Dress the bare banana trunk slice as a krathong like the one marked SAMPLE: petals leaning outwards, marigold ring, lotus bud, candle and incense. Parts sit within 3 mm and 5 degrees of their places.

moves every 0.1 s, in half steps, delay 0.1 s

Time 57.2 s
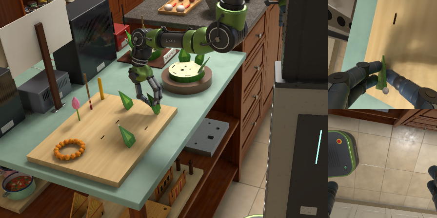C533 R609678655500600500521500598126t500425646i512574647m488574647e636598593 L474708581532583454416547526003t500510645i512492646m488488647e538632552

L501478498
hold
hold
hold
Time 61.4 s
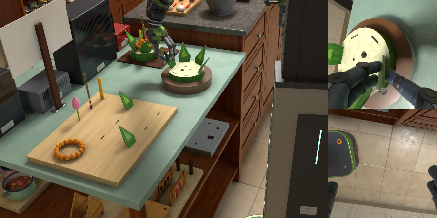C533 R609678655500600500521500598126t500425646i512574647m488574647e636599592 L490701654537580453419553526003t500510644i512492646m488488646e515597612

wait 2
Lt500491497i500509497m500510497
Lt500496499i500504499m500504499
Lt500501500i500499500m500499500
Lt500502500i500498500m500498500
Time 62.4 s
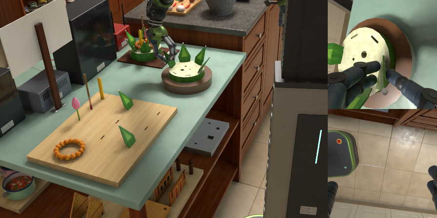C533 R609678656500600500521500598126t500425646i512574647m488574647e636599592 L490701654537580453419553526010t500514645i512488646m488485647e515597611

L503494495t500503500i500496500m500498500
L496482502502500501500t500507501i500493501m500495500
L489464512503500502500i500494501
L480448511503498502500
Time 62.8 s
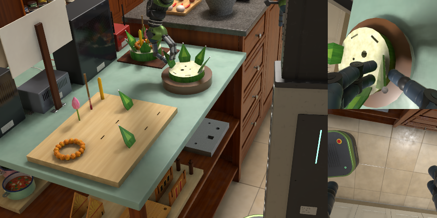C533 R609678655500600500521500598126t500425646i512574647m488574647e636599592 L489700655537580453419552526019t500518645i512483646m488482647e515597611

L472442500502494501500
L465448477503480502500t500501500
L462458455507464504500i500499500
L464470435514440508500
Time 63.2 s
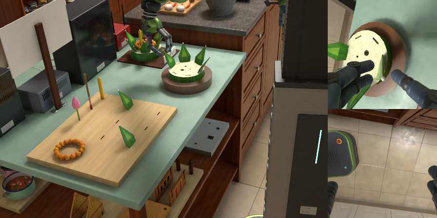C533 R609678656500600500521500598126t500425646i512574647m488574647e636599592 L484692655538582457417551522025t500522646i512480647m488479647e516604605

L468480424520416514500
L474488418523398516500
L477496417525390517500
L480498419524386519500
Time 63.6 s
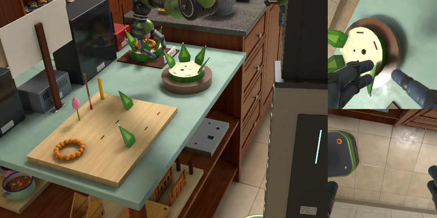C533 R609678655500600500521500598126t500425646i512574647m488574647e636599592 L479689644545588488411544486026t500522646i512479647m488479647e519619586

L481502422524386519500
L482502423524386519500
L484502424524386519500
L486502425524386519500
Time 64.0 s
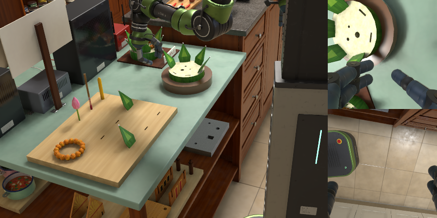C533 R609678655500600500521500598126t500425646i512574647m488574647e636598592 L475690632530591527432540439026t500522646i512479647m488479647e528628567

L485502426524386519500
L487502427524386519500
L486502429523386520500
L486502429523384520500
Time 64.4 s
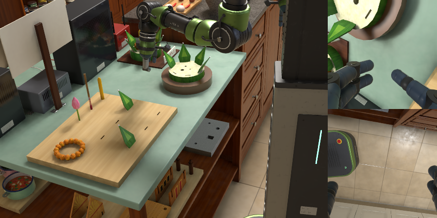C533 R609678655500600500521500598126t500425646i512574647m488574647e636598593 L471690620488586549485547413026t500522646i512479647m488479647e544633549

L485504431523384520500
L485504434521384519500
L485504434521386519500
L484502435521386519500
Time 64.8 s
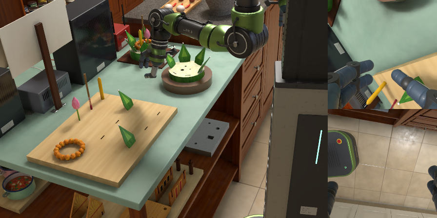C533 R609678655500600500521500598126t500425646i512574647m488574647e636598593 L467691609449577538534559427026t500522646i512479647m488479647e552633541

L483502434523386520500
L482502436523384520500
L482504436521384519500
L481504438521384519500
